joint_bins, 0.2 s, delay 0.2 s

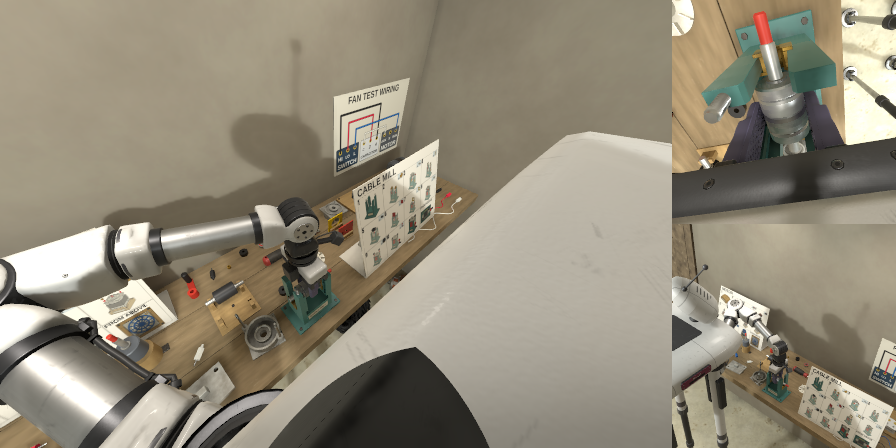R joints -32 105 89 137 79 80 -14, 503 -198 107, 0 0 -100, -100 -1 0, 39. Torso joints 662. Base. Camera 232 -55 608, 54 -48 -69, -66 -75 0

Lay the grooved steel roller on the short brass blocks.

128 128 130 128 129 127 128 71 128 128 128 128
